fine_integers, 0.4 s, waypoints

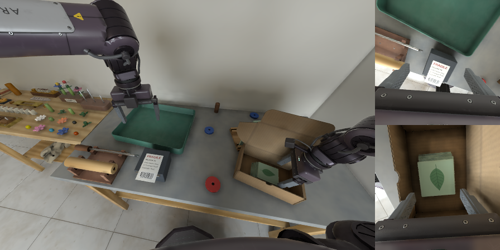R 299 -410 70, 13 18 -97, 83 -56 1, 89. L 500 110 246, 0 0 -100, 0 -100 0, 110. Base. Camera 136 -14 552, 70 -9 -71, -13 -99 0
29942,-40980,6960,-26707,-14242,-3051,8934,50028,11001,24565,-31388,11,40,11000,0,0,0

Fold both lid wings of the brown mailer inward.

32283,-32742,20461,-23647,-16314,-4247,8934,49979,11062,24581,-31405,8,15,11000,1,6,0
